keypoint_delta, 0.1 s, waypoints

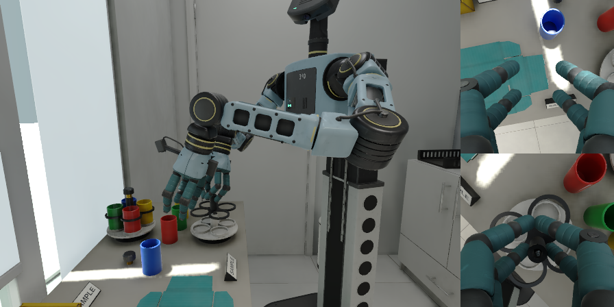R -68 277 778, -25 93 -28, -75 -1 67, 0, tips 19 -9 128, 19 5 127, -19 16 131, -19 -16 131. L -113 220 562, -33 94 8, 22 -1 98, 36, tips 19 26 131, 19 -26 131, -19 -26 131, -19 26 131. Base. Camera 411, 0 19 98, 100 2 0

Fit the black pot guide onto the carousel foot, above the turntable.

R500509499502501501502501501t500501500i500499499m500487495r500512495 L500500500501500504499500496t500499500i500501500m500500500r500500500 B500500500
